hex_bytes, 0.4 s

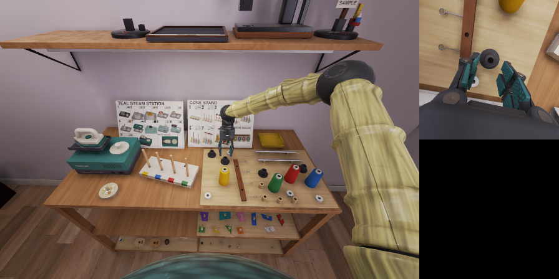R 93 667 656, -2 97 -25, -100 0 7, 47. Base. Camera 742, 0 66 75, 100 0 0

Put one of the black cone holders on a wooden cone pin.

7CA7F98C58058037E1955800800800
